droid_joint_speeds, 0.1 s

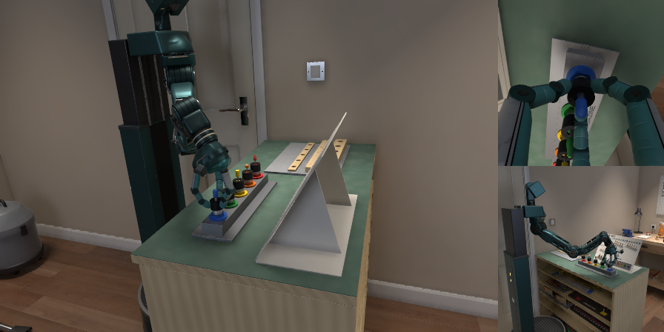R joints 54 53 75 24 -94 150, 460 -437 950, 0 1 -100, -97 25 0, 29, tips 0 -22 152, 20 11 152, -20 12 152. Torso joints 590. Base. Camera 905 -1141 1332, -41 85 -33, 91 42 -7

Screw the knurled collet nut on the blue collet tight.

[-0.14, -0.04, 0.08, -0.74, 0.14, 0.90, 0.91, 0.000, 0.000, 0.000, 0.000, 0.000, 0.010, 0.000, 0.000, 0.000, 0.000, 0.000, 0.000, 0.00]
